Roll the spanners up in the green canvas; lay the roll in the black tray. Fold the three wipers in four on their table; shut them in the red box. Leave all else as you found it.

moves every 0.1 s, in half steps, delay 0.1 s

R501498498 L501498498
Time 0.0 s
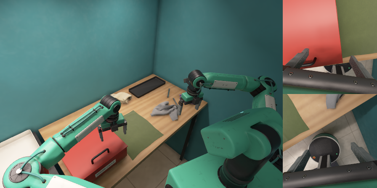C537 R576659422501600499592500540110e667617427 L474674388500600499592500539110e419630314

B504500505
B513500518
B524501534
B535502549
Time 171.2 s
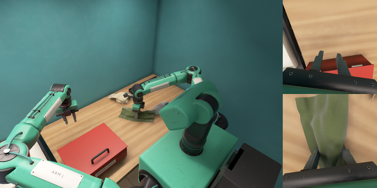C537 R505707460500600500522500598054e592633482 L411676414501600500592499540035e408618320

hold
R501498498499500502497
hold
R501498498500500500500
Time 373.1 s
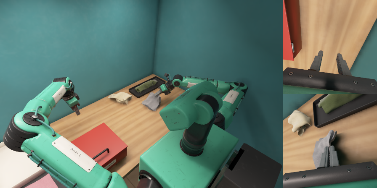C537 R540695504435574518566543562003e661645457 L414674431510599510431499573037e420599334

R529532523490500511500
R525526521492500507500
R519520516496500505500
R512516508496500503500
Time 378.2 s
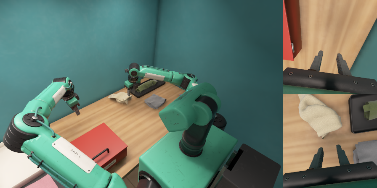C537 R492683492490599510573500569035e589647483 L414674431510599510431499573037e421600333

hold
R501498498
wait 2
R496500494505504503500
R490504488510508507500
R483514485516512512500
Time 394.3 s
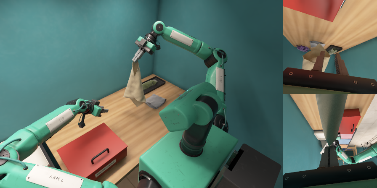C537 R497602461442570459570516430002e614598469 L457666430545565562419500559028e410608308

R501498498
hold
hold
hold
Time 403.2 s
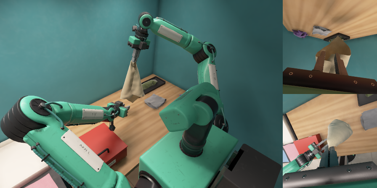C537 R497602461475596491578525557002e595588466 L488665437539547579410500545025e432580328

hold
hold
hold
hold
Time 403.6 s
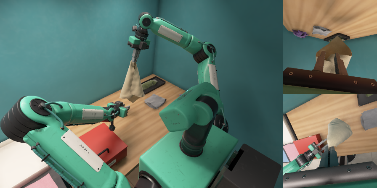C537 R497602461475596491578525557002e595588466 L488665437539547579410500545025e432580328

hold
hold
hold
hold
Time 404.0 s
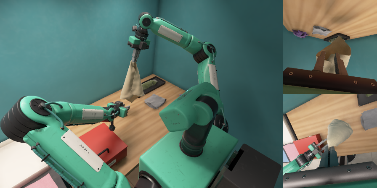C537 R497602461475596491578525557002e595588466 L488665437539547579410500545025e432580328

hold
hold
hold
hold
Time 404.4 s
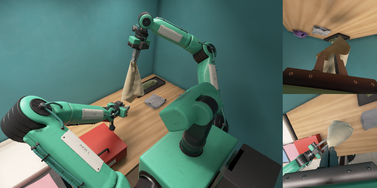C537 R497602461475596491578525557002e595588466 L488665437539547579410500545025e432580328

hold
hold
hold
hold
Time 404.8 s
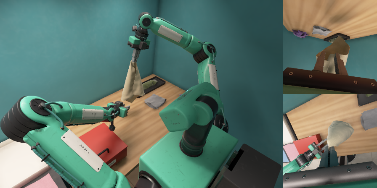C537 R497602461475596491578525557002e595588466 L488665437539547579410500545025e432580328

hold
hold
hold
hold
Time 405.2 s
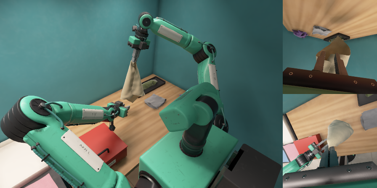C537 R497602461475596491578525557002e595588466 L488665437539547579410500545025e432580328

hold
hold
hold
hold
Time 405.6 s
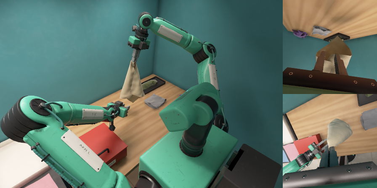C537 R497602461475596491578525557002e595588466 L488665437539547579410500545025e432580328

hold
hold
hold
hold
hold
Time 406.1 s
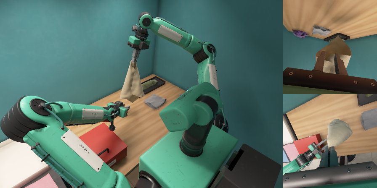C537 R497602461475596491578525557002e595588466 L488665437539547579410500545025e432580328

hold
hold
hold
hold
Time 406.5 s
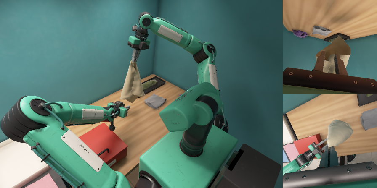C537 R497602461475596491578525557002e595588466 L488665437539547579410500545025e432580328

hold
hold
hold
hold
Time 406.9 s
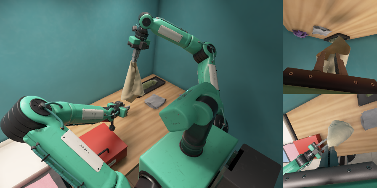C537 R497602461475596491578525557002e595588466 L488665437539547579410500545025e432580328

hold
hold
hold
hold
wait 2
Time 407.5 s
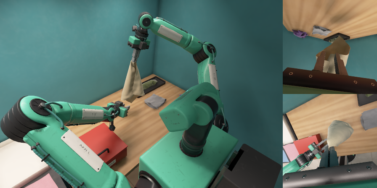C537 R497602461475596491578525557002e595588466 L488665437539547579410500545025e432580328

hold
hold
hold
hold
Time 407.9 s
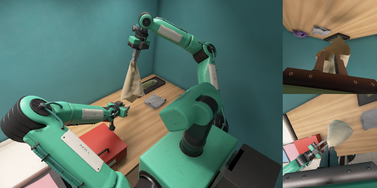C537 R497602461475596491578525557002e595588466 L488665437539547579410500545025e432580328

hold
hold
hold
hold
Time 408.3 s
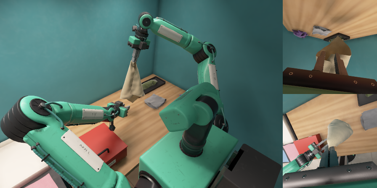C537 R497602461475596491578525557002e595588466 L488665437539547579410500545025e432580328

hold
hold
hold
hold
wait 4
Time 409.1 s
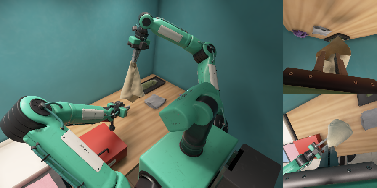C537 R497602461475596491578525557002e595588466 L488665437539547579410500545025e432580328

hold
hold
hold
hold
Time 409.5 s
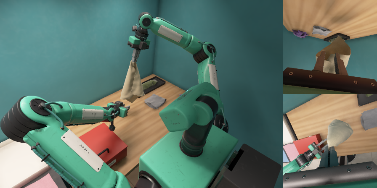C537 R497602461475596491578525557002e595588466 L488665437539547579410500545025e432580328

hold
hold
hold
hold
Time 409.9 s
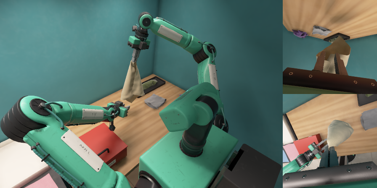C537 R497602461475596491578525557002e595588466 L488665437539547579410500545025e432580328

hold
hold
L495478506500508500500
L487458518500516500500
L479446525501524498500
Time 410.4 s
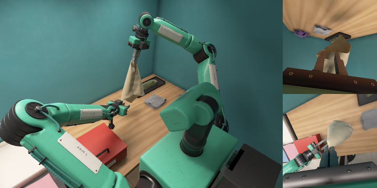C537 R498602461475596491578525557002e595588466 L487662438542547577412500548025e430582327

L477440529503530499503
L477444529503532499500
L489454526504534497500
L506466523504536497500
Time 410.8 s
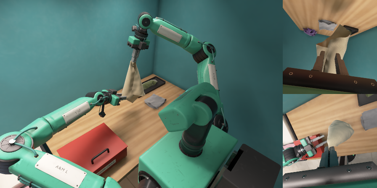C537 R497602461475597491578525557002e595588466 L483649445561546565427500569028e410618325

L516476521504536497500
L523486520502536496500
L525492517502534496503
L530496517504528497500
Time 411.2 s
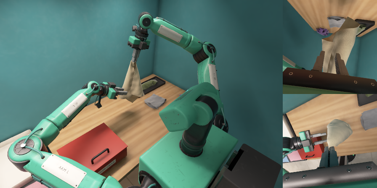C537 R497602461475597491578525557002e595588466 L487646450577543547448501585031e411632337

L532502516503520499500
L533508514500512500500
L531514513500504500500
L530514512
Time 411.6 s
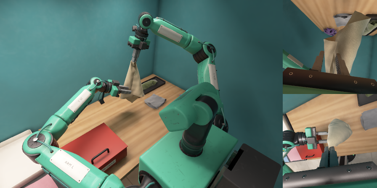C537 R497602461475596491578525557002e595588466 L494648454582542539457500590031e415635346

L527512509e511498519
L525510508
L522510509
L514518507
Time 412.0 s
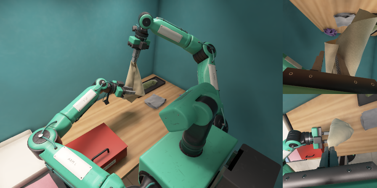C537 R497602461475596491578525557002e595588465 L499651456582542539457500590031e417635349

L505526503
L498530499
L498528499
L501518498
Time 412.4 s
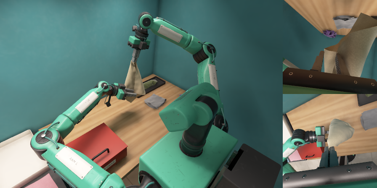C537 R497602461475596491578525557002e595588465 L500657457582542539457500590031e417639350

hold
hold
L499496497
hold
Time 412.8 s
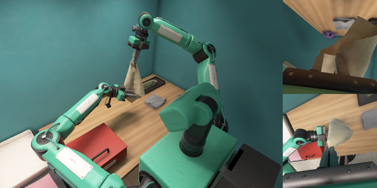C537 R497602461475596491578525557002e595588465 L500658457582542539457500590031e417639350

L499498497
hold
L499498497
hold
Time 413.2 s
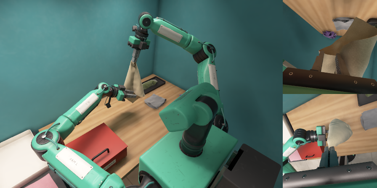C537 R497602461475596491578525557002e595588465 L500658457582542539457500590031e417639350

L500498496
L500498496
hold
hold
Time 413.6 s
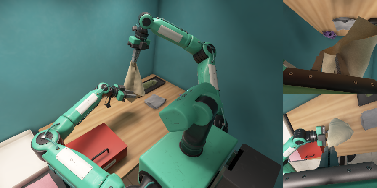C537 R497602461475596491578525557002e595588465 L500658457582542539457500590031e417639350

hold
hold
hold
L492492489500498500500
